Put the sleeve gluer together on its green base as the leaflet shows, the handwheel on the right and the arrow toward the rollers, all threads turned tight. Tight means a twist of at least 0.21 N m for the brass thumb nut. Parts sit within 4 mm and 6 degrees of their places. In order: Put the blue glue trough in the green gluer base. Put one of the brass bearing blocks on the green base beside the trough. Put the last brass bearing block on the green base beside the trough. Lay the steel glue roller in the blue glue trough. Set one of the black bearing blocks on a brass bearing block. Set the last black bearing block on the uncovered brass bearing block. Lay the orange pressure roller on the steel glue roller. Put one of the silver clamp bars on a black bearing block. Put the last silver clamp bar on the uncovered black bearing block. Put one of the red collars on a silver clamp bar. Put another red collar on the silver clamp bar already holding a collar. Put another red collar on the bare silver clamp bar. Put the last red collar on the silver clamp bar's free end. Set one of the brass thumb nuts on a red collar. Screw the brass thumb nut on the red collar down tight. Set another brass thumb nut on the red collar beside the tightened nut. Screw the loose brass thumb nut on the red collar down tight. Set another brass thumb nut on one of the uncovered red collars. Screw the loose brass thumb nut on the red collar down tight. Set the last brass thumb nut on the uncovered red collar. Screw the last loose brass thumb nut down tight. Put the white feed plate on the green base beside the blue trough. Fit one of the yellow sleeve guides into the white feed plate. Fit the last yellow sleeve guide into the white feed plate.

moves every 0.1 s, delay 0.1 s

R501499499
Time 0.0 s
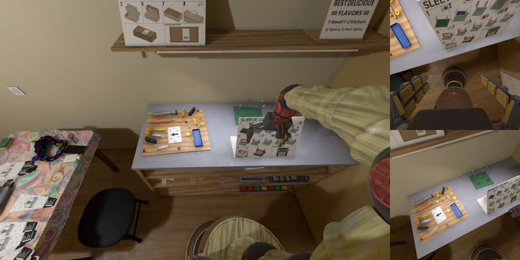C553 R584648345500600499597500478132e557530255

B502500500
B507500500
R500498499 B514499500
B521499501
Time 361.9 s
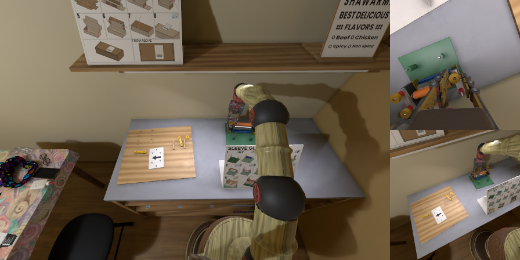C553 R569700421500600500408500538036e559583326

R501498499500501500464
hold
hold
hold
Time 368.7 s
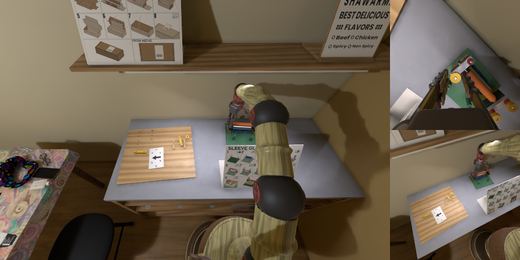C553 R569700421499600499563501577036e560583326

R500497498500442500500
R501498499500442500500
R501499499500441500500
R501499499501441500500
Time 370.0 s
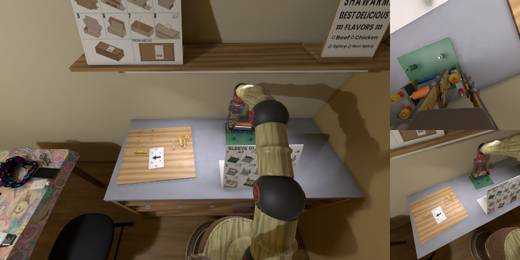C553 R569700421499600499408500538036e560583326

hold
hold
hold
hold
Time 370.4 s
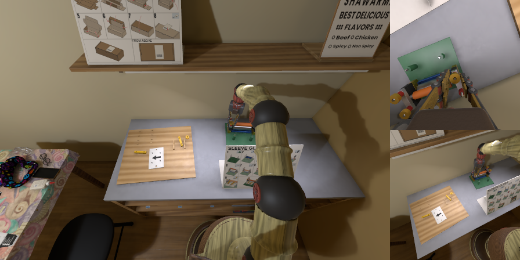C553 R569700421500600499408500539029e560583326

hold
R500498499501504500500
R500498499500523500500
R500498499500544500500
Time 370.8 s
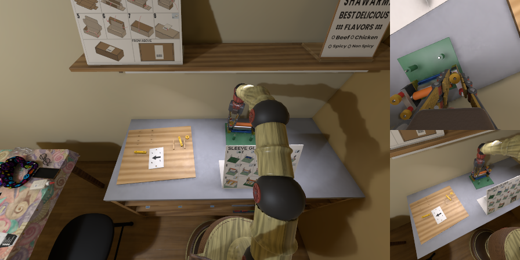C553 R569700421500600499410500543028e560583326

R500498498500556500500
R500498498500558500500
R501498498500558500500
R501498498500558501500
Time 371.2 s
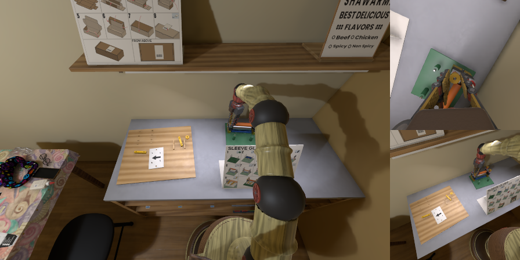C553 R569700421500600499465501594028e559583326

R501498497500559501500
R501498497500559501500
R500498497500559500500
R500498497500558500500
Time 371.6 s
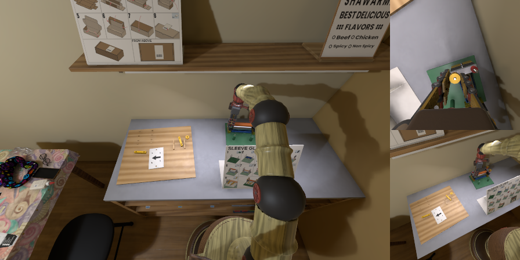C553 R569700421500600500545500589028e560583325

R500498496500558501500
R500498496500559501500
R500498496499559501500
R499498496499558501500
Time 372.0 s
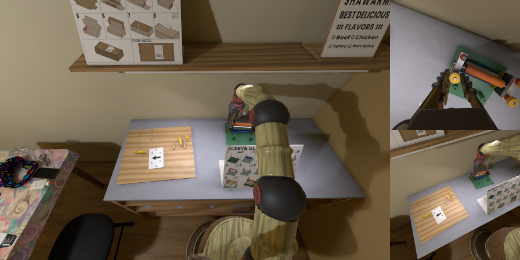C553 R569700421500600500596500528028e559583325

R499498496499558501500
R499498497500559501500
R499498497500559502500
R499498497500558502500
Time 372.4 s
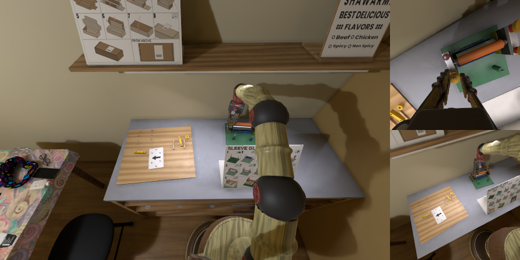C553 R569700421501600500586499449027e559583325

R499498497500558502500
R499498498500559501500
R499498498500559501500
R499498498500558501500
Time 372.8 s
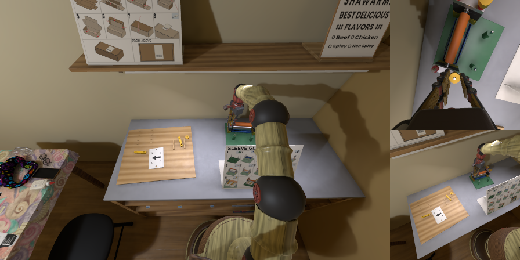C553 R569700421500600500521500402027e559583326

R499498498500558501500
R499498498500559501500
R499498498500559501500
R499498498500558501500
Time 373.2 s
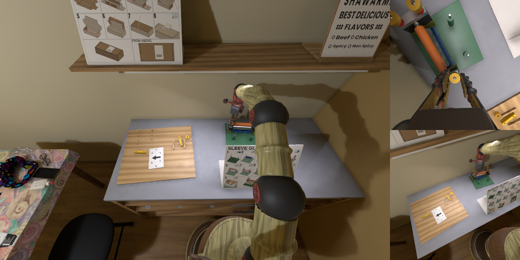C553 R569700421500600499442500418027e559583326

R499498498500558501500
R500498498500555501500
R500498498500536501500
R500497498500515501500
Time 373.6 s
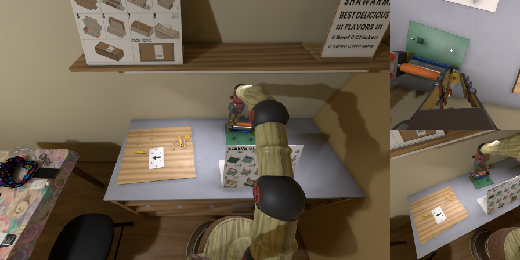C553 R569700421500600499402500482027e559583326

hold
hold
R500497498500499501510
R500497498500499501509
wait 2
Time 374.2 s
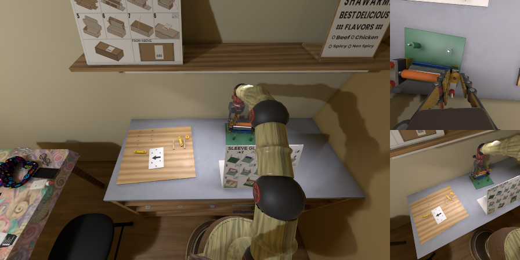C553 R569700421500600499401500488027e559583326

hold
R501498498
R501499499500496500500
R501499499500478500500
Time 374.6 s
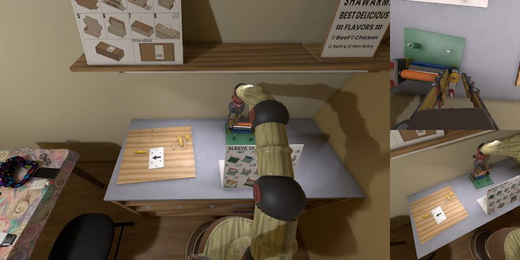C553 R569700421499600499401499487036e560583326

R501498499500457500500
R501498498501445500500
R501498498501442500500
R500498498500442500500
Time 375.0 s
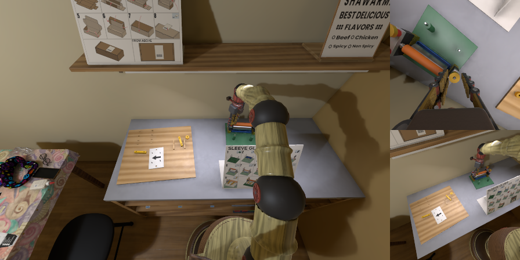C553 R569700421500600500425499434036e560583326

R500498499500442500500
R501498499500442500500
R501498498500442500500
R501498498501442500500
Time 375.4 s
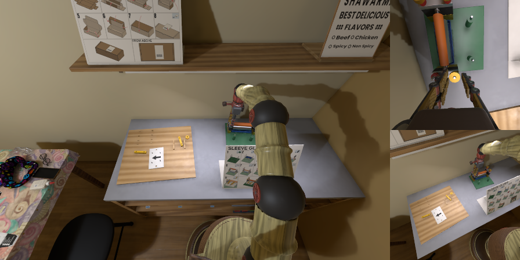C553 R569700421500600499497499400036e560583326

R501498498501442500500
R501498498500442500500
R501498499500443499500
R500499499500443499500
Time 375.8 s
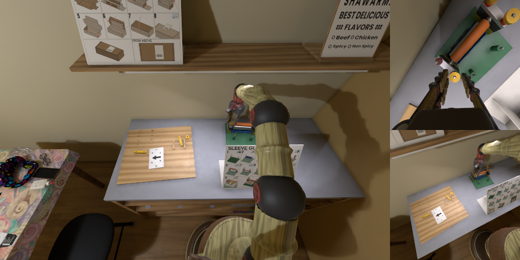C553 R569700421499600499571500430036e560583326

R500498499500442500500
R501498498500442500500
R501498499501442500500
R501498498500442500500
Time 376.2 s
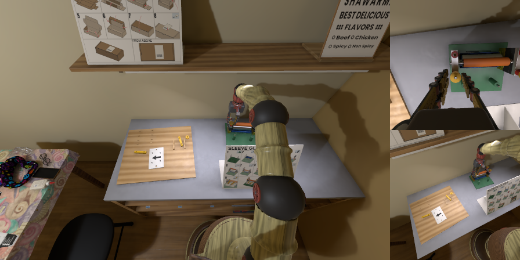C553 R569700421500600499600500503036e560583326

R501497499500446500500
R501498499500465500500
hold
hold
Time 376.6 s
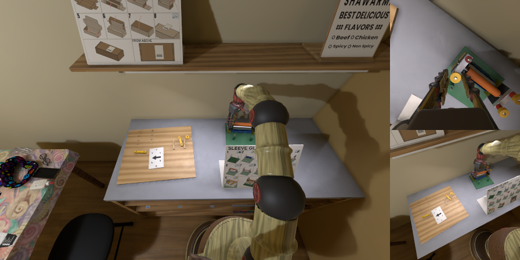C553 R569700421500600499580501560036e560583326

R500498498500500500464
hold
hold
hold
hold
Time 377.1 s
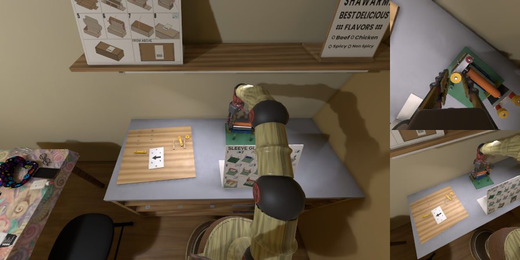C553 R569700421500600499580501560031e560583326

hold
hold
hold
R500498497500503500500
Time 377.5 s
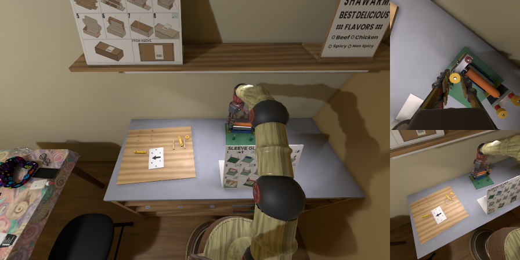C553 R569700421500600499580500560027e559583326

R500498497500520500500
R499498497500540501500
R499498497500551501500
R499498497500553500500
